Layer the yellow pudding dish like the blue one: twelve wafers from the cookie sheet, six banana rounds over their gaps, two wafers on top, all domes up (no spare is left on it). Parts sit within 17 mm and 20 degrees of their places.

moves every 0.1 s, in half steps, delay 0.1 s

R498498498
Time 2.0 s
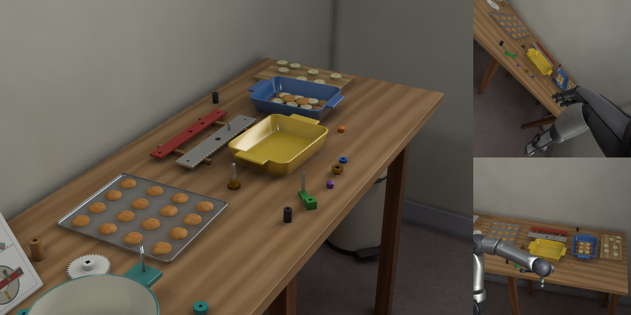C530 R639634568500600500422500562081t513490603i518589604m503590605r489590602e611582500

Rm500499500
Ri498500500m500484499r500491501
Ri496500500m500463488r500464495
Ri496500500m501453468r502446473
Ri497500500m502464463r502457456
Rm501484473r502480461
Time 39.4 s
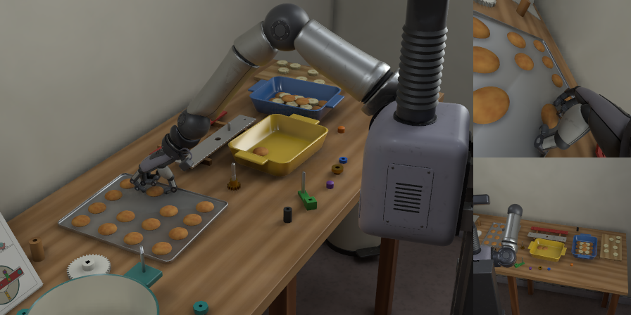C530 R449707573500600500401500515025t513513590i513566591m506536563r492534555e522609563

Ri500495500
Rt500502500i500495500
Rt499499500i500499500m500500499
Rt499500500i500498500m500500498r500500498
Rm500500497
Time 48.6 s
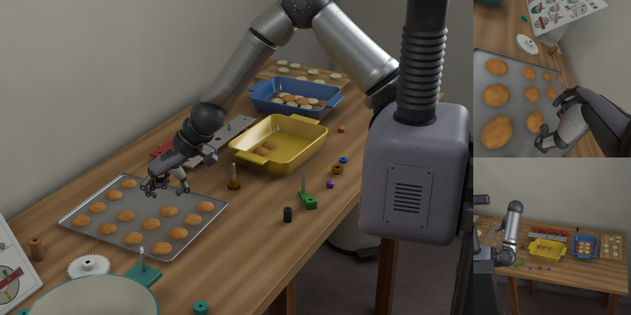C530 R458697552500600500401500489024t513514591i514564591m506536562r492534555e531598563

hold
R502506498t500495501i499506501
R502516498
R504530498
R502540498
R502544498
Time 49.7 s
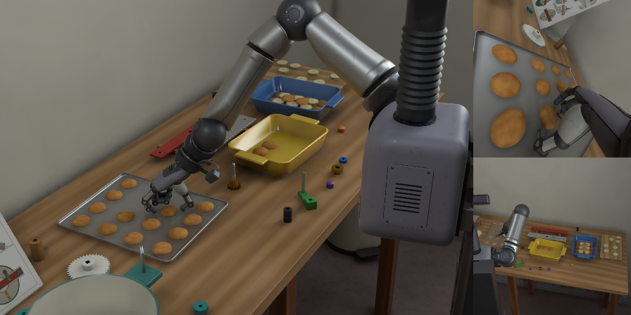C530 R459707552500600500401500489032t513509592i513570592m506536562r492534555e529607572

R500504498
hold
Rt500499500
hold
Rt500504499i500495499
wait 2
Rt501505500i501495500
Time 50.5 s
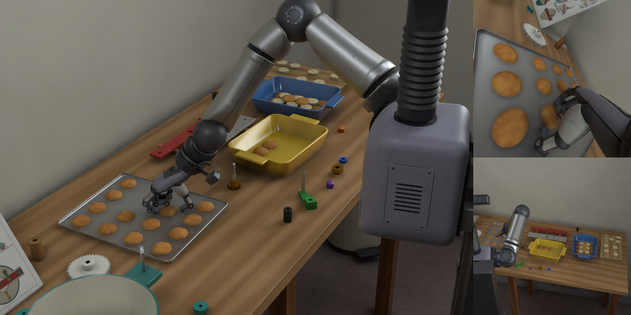C530 R459707552500600500401500489028t513511591i513567591m506536562r492534555e529608572

hold
Rt501504500i501495500
Ri500495500
Rt500499500i500499500
Rt500501500i500498500m500500498r500500498
Rm500500497
Rt500503500i500497500r500500497
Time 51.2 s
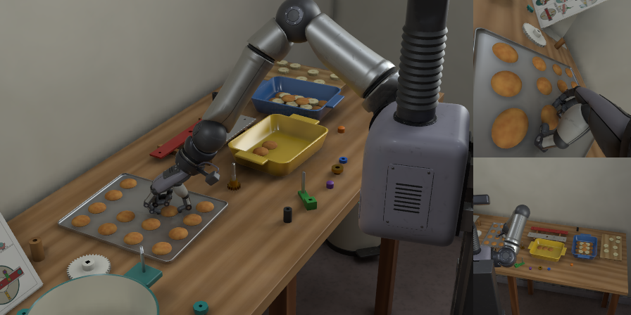C530 R459707552500600500401500489022t513515590i514561591m506536562r492534555e529608572

Rt500503499m500500497
Ri500496499m500500497r500500498
Rr500501498
hold
hold
R502488498
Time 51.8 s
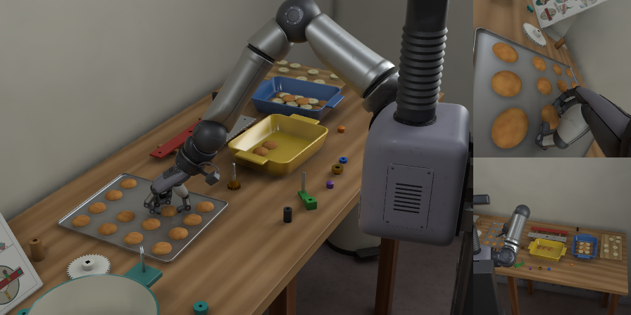C530 R459707552500600500401500489019t514517590i514561591m506536557r492535551e529608572

R502474498
R502454498
R504436500
R509414509
R518400520
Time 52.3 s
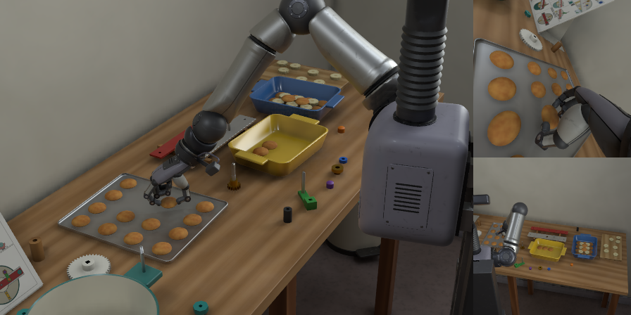C530 R459700553500600500401500489019t514517590i514560591m506536557r492535551e530603568

R538396541
R555404563
R573428585500498500500e573446492
R585456598e574464523
R591478605e573480545
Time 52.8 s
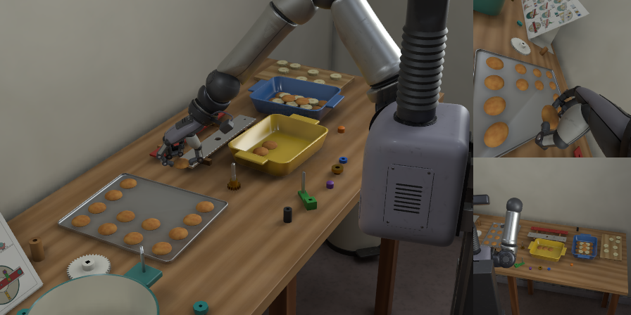C530 R468682564499600500401499488019t514517590i514560591m506536557r492535551e541587559

R594492607500498498500e572492553
R594498607e570498552
R594500607e567502546
R594500607e562504541
R594500609500498500500e558508537
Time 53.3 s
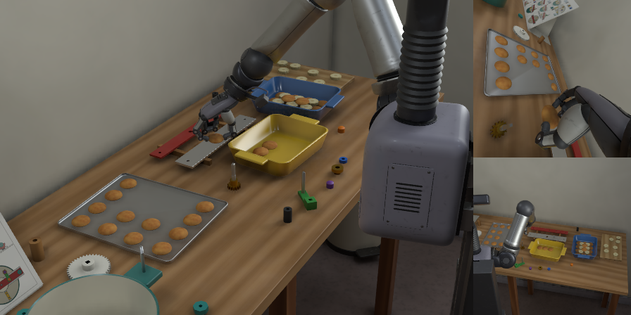C530 R486681586500600500401500487018t514517590i514560591m506536557r492535551e556585569

R594500609
R594500609
R594500609500498498500
R594500607e529516529
R591506603e505518523
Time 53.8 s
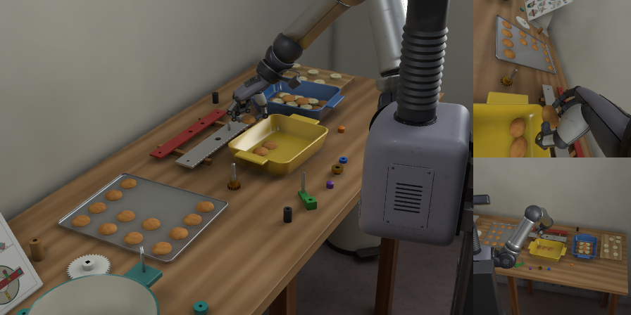C530 R505681609499600499401499486018t514517590i514560591m506536557r492535551e567588577

R586512596e483520522
R573522585502498500500e477526526
R558532571e486534535
R542542551
R528546533
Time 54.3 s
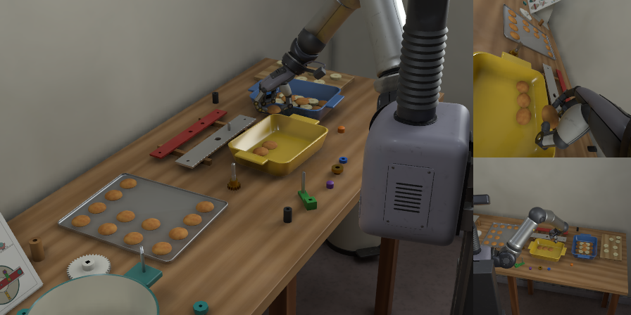C530 R520685627499600500401499485018t514517590i514560591m506536557r492535551e567592582

R516540516
R507530507
R504518500
hold
R500502498
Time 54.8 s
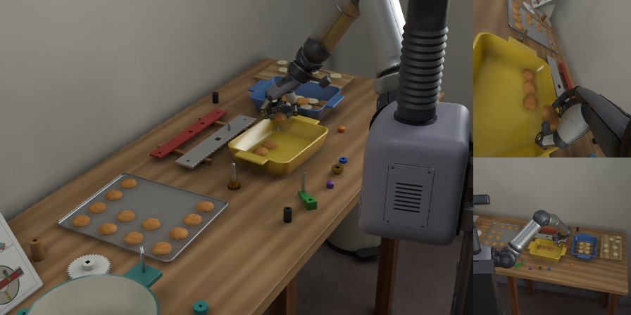C530 R523692631500600500401500485018t514517590i514560591m506536557r492535551e567597587

hold
hold
R498510498
R498522500
R498540500
R500554502
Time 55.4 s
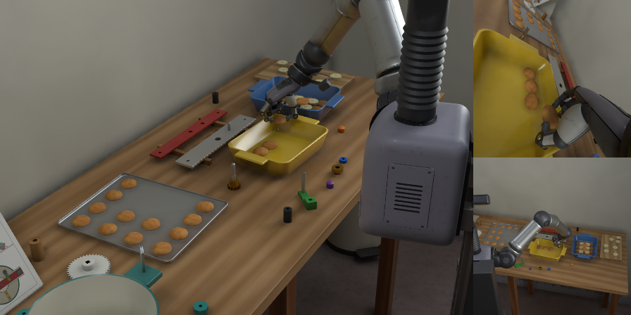C530 R523694631500600500401500485018t514517590i514560591m506536557r492535551e567599588

R500560500
R500556500
R500546498
R500532498
R500518498
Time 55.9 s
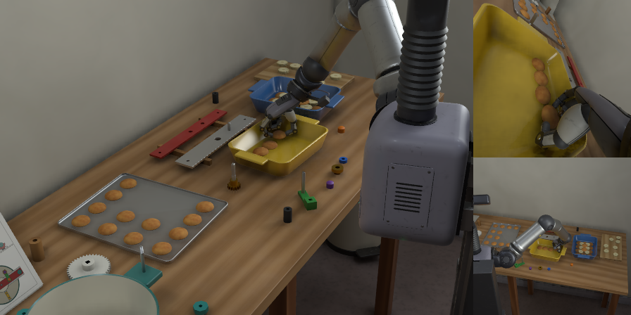C530 R523705631500600500401500485018t514517590i514560591m506536557r492535551e568606594

R500508498
hold
hold
Rt500502500m500500499r500500499
R500498498t500501500i500499500r500500499
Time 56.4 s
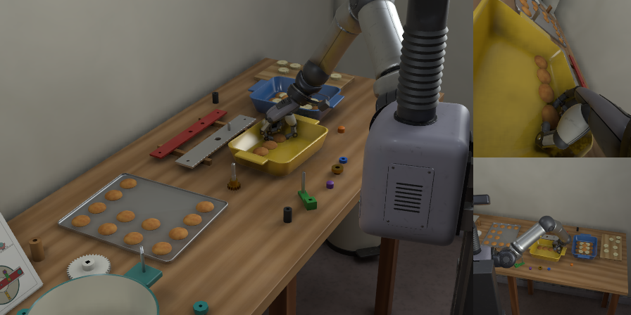C530 R523707631500600500401500485018t514517590i514560591m506536557r492535551e569607595

R500496498t500499500i500501500m500500501r500500501
R498494498t500497500i500502500m500500501r500500501
R498484498t500496500i500503500
R500472498e489480487
R500450498t500499500i500502500m500500501r500500501e489468477
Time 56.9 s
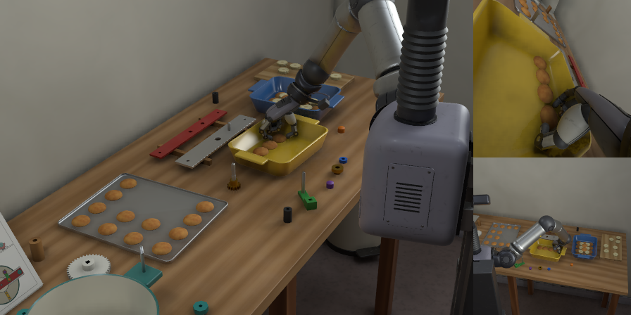C530 R523706631499600500401499485023t514514590i514562591m506536557r492535551e569607594

R498432496m500500503r500499503
R493410489i500501500m500500504r500499503
R486396478500500498500r500499503
R467400452500496498500m500500502
R448416424500494498500
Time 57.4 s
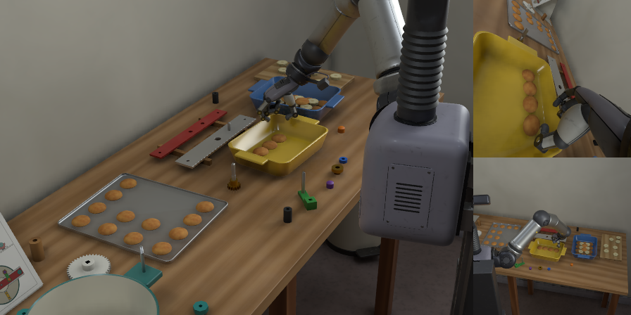C530 R521691629500600500401500485024t514514590i514564591m506536561r492534554e567598588

R431442397500490500500r500500501e475446435
R423466384500488500500e473456440
R417484378500488500500e472468448
R418494374498486500500e473476457
R420498372498486500500m500500501e473480459
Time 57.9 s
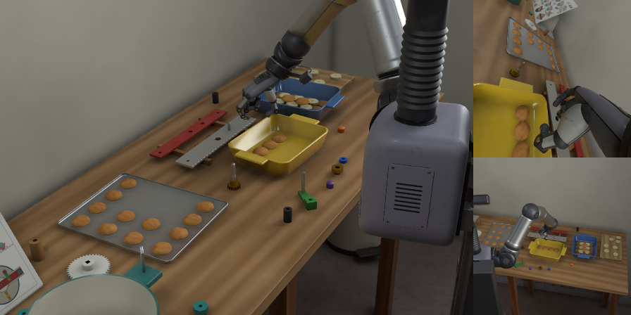C530 R507681609500600501402500478024t514514590i514564591m506536562r492534555e563587575

R422500370500486500500e470484460
R423500368500486500500e468488462
R424500369500486500500e466490462
R426498369500486500500e464492462
R429498367500486502500e460496459
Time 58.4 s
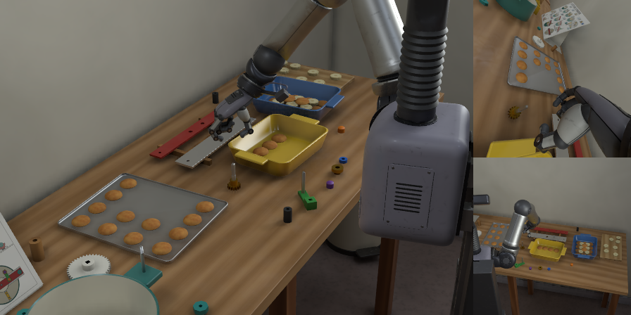C530 R492681583501600501405501469024t514514590i514564591m506536563r492534555e556583566

R429500367500486502500
R431504365500486502500
R434512372498486500500
R441524381498488500500
R453542400498490500500
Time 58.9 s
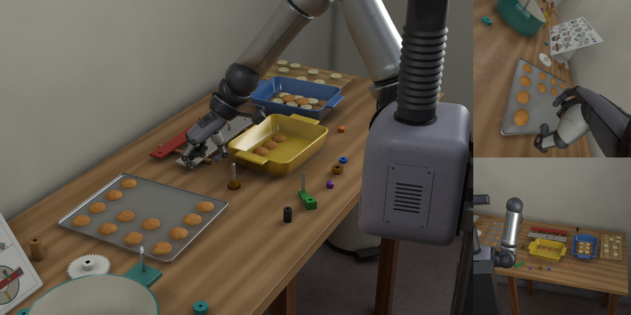C530 R478682557500600501408501460024t514514590i514564591m506536563r492534555e548583558

R465556421500492502500
R478560449
R485558470
R494548485
R497534492500500500500
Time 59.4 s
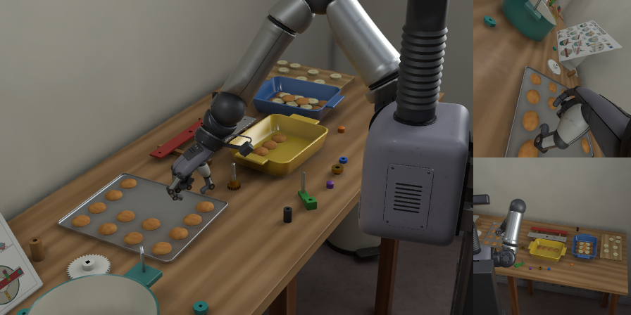C530 R472693544500600500410500456024t514514590i514564591m506536563r492534555e539591564

R498520496
hold
hold
hold
hold
R502508498500504500500t499495501i499506501
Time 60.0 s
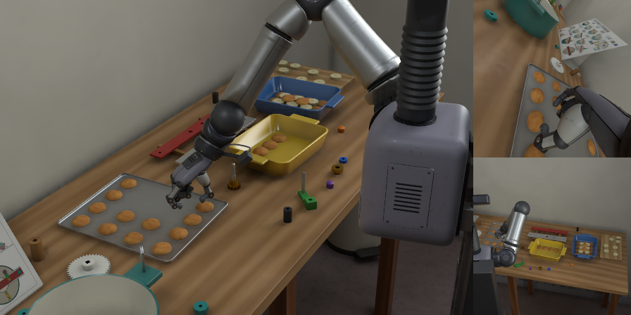C530 R472697543500600500410500456024t514514590i514564591m506536563r492534555e538597570

R502518496500508500500
R504530496500512500500e511564576
R504538498500514500500e513582584
R502540500500512500500
R500538502
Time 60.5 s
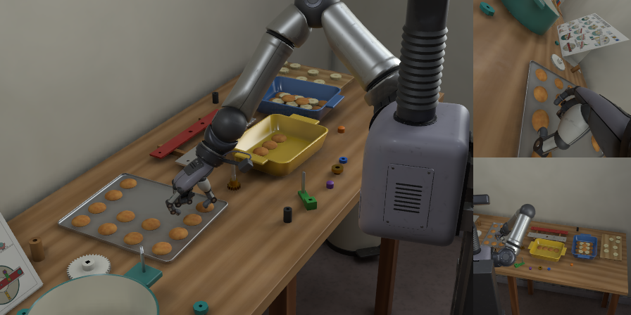C530 R472701543500600500408500461032t513509591i513570592m506536563r492534555e539604579

R500532500
R500524498
R500514498
hold
hold
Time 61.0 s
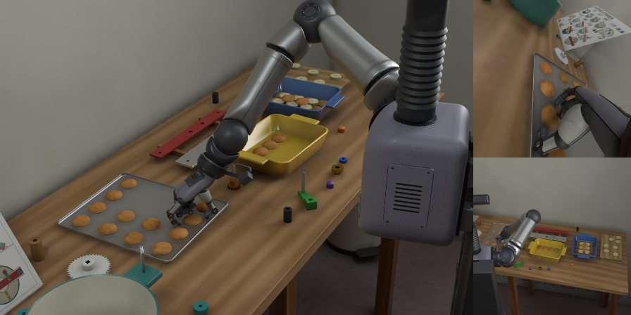C530 R472707543500600500407500464032t513509591i513570592m506536563r492534555e538614586

hold
Rt500503500i500496500
Rt500505499i500495500
hold
Rt501505500i501495500
Rt501504500i501495500
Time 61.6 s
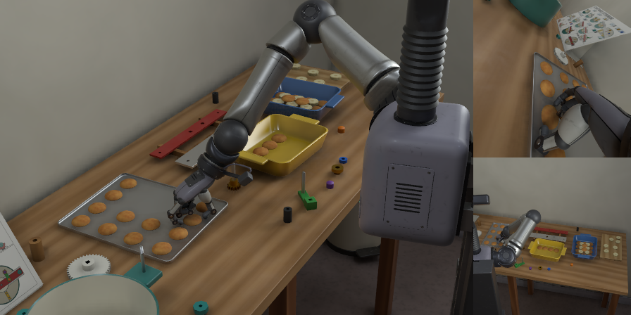C530 R472707543500600500407500464026t513513591i513566591m506536563r492534555e538614586

Ri501495500
Ri500495500
Rt500498500i500499500
Rt500500499i500498500m500500498r500500498
Rm500500497
Rt500503500i500497500r500500497
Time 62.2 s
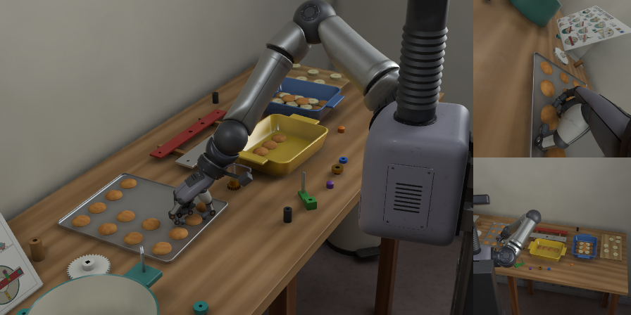C530 R472707543500600500407500464022t513514590i514561591m506536562r492534555e538614586

Rt500503500m500500497
Rm500500497r500500498
Rt500503500i500497500r500501498
Rm500500498
Rt500503499i500496499
Rm500501499r500501499
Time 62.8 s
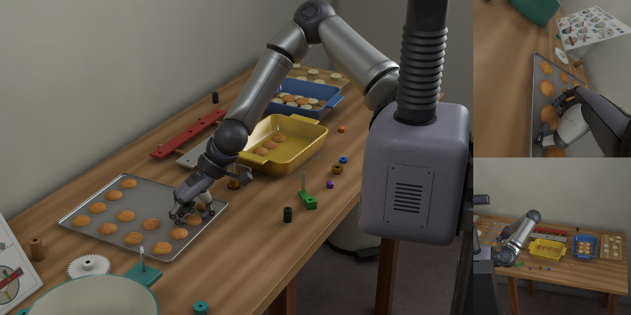C530 R472707543500600500407500464020t513516591i514561591m506536557r492535551e538614586

R502496498
R502484498
R502468498
R500448500
R504430502
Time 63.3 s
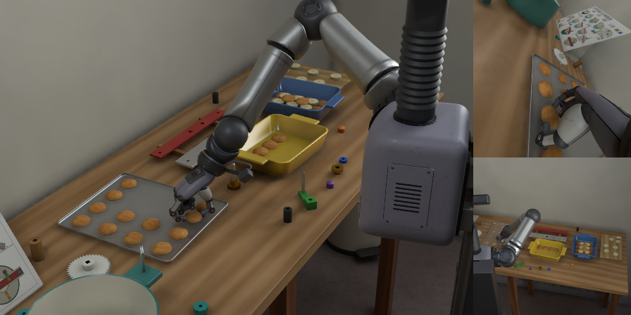C530 R472705544500600500407500464019t513517590i514560591m506537556r492535550e539612585

R507414509500502500500
R515402528500506500500e520358343
R526396555502510500500e530368330
R539408581502512500500e543402368
R555432601500512500500e548442429
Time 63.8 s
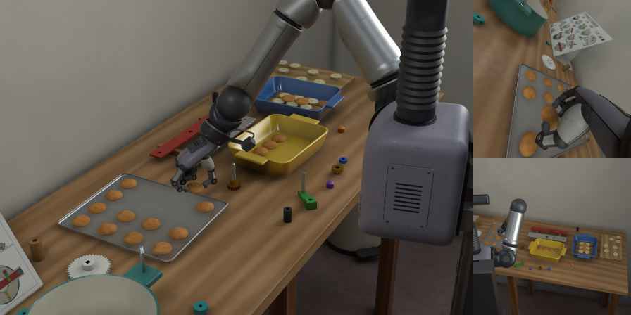C530 R475688549500600500406500466019t513517590i514560591m506537556r492535550e542589564

R566460612500512500500e547468477
R573482617500512500500e545484509
R577492616500512500500e543492525
R582498612500512500500
R584500608500512498500
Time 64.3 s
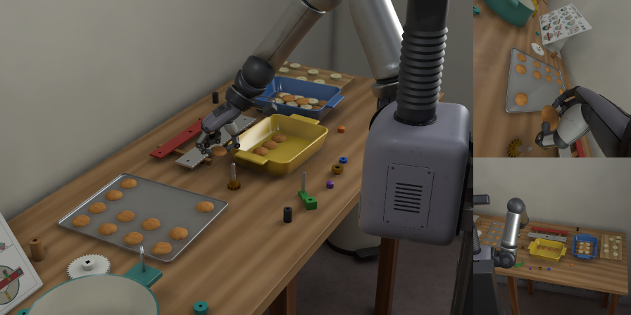C530 R488681572499600500403499474019t513517590i514560591m506537556r492535550e552581558

R589502605500512498500
R589504601502512498500e541504533
R586510592502512498500e536506534
R577520579500510498500e522512533
R567532564500508500500e503516530
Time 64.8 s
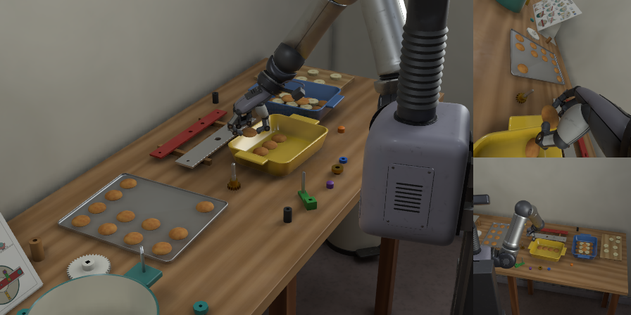C530 R505682593500600500402500482019t513517590i514560591m506537556r492535550e561582566

R553540548e490520531
R537544532
R522542519
R511534509
R506524503
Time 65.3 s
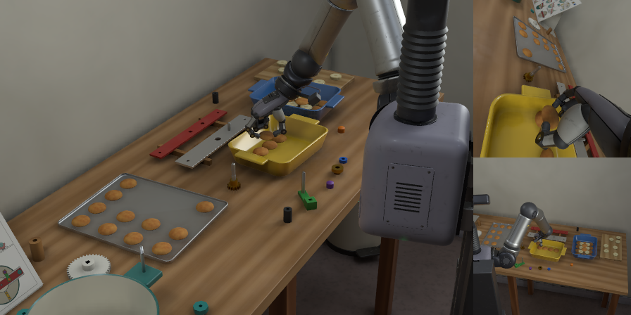C530 R514690601500600500401500485019t513517590i514560591m506537556r492535550e562585572

hold
hold
hold
hold
R498510500
R498522500
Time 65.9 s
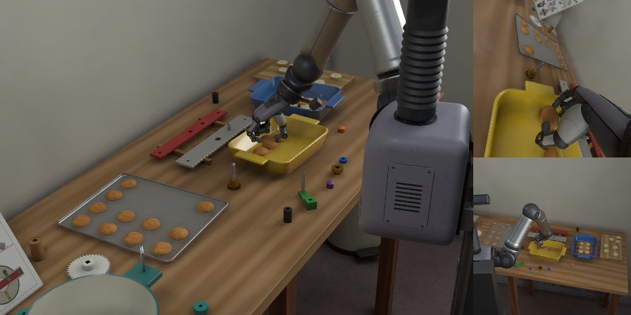C530 R514692602500600500401500485019t513517590i514560591m506537556r492535550e562587575

R498540500
R498554500
R498560500e505542547
R500556498
R500546498
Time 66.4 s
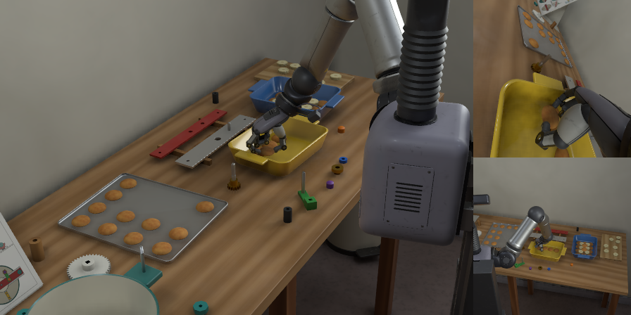C530 R514701602500600500401500485019t513517590i514560591m506537556r492535550e563593582

R500532498
R496518502
R492508503
R491502505
R492502503
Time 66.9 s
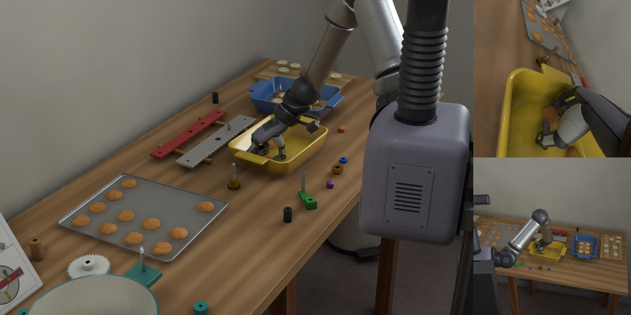C530 R513707603500600500401500485019t513517590i514560591m506537556r492535550e564598587

hold
hold
R498500500
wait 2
R500498500t500501500i500498500
Rt500500501i500500501
R500496498t500498500i500502500
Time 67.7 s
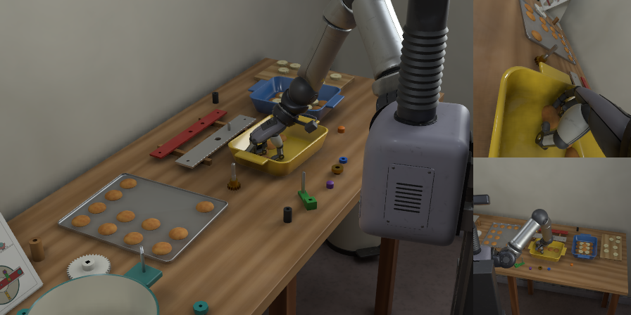C530 R512707603500600500401500485018t513517590i514560591m506537556r492535550e563598587

R500494498t500497500i500503500
R500486498t500496499i500503499
R500472498
R500454498t500499500i500502500m500500503r500499502
R498434496m500499504r500499504
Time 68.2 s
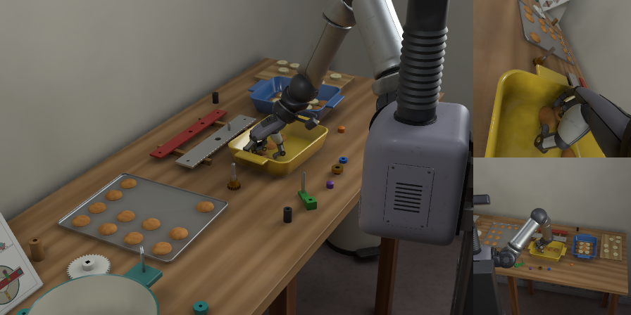C530 R512704603500600500401500485024t513513590i514563590m506537556r492535550e562597586

R493414491i499501501m500500504r500499504
R486400482m500500503r500499503e478436413
R464400460500496498500m500500502
R443412435500492498500m500500502r500500501
R424440411500490498500
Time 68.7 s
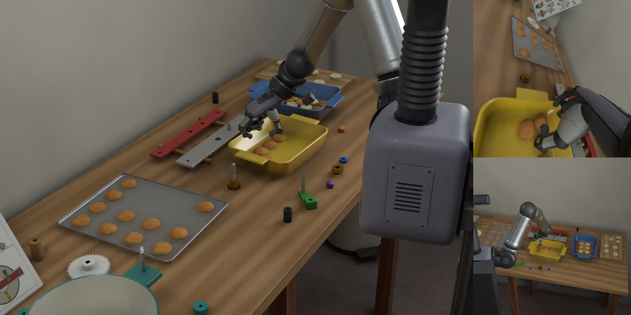C530 R509687600500600500401500484025t513513590i513564591m506537561r492534555e560586572

R413464395500486500500e467480434
R412484387500486500500e464490446
R413494383500484500500e461496451
R413498379500484500500e459500455
R415498378500484502500e459502455
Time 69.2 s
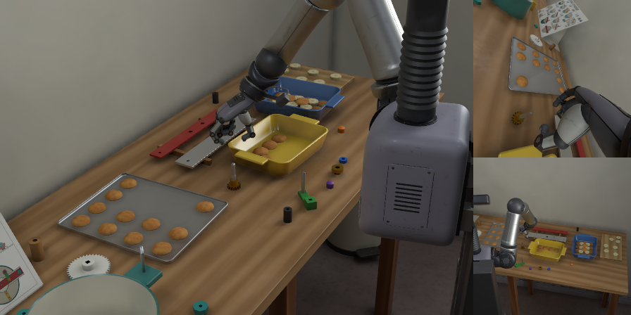C530 R492681579501600500403501475025t513513590i513564591m506537562r492534555e553581558

R420500374500484502500e457504451
R422500374500484502500
R426500371498484500500
R428504371498484500500
R436514376498484500500e456520449
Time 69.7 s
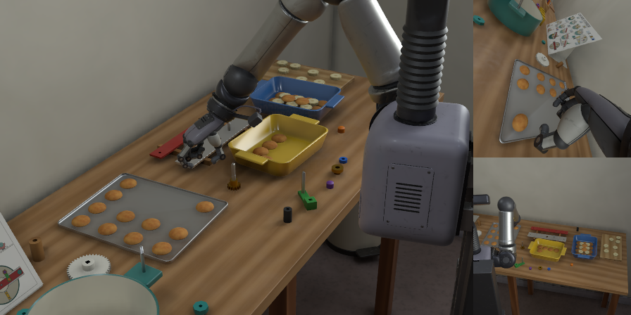C530 R477681554500600500407501464025t513513590i513564591m506537562r492534555e544582547

R443528385500486502500e454526461
R455544404500488502500e451532484
R466556426
R479560451500494500500
R489558473
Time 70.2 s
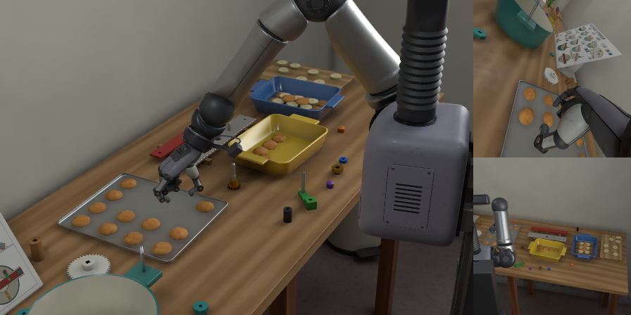C530 R467689534500600500410500457025t513513590i513564591m506537562r492534555e535587541

R496546485
R499534494
hold
R500508498
R500502498
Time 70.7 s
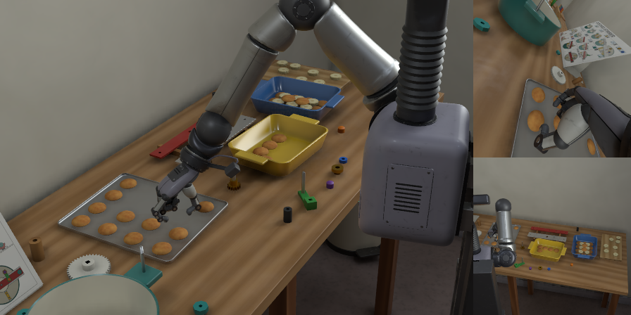C530 R466697532500600500410501456025t513513590i513564591m506537562r492534555e529593546

hold
hold
hold
R500508498t499495501i499506500
R500516500
R500530500i499505501
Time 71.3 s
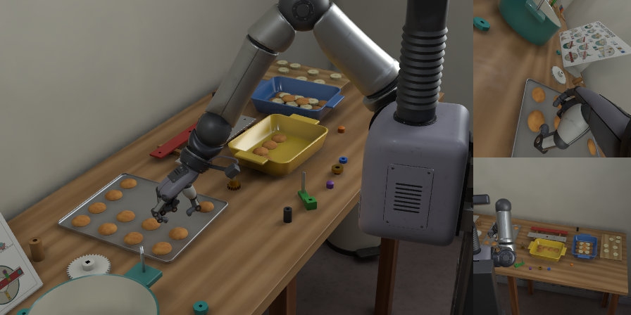C530 R466697531500600500410500456026t513512591i513566592m506537562r492534555e529593546

R500538500
R500542498
R500540498
R500532498
R500524498
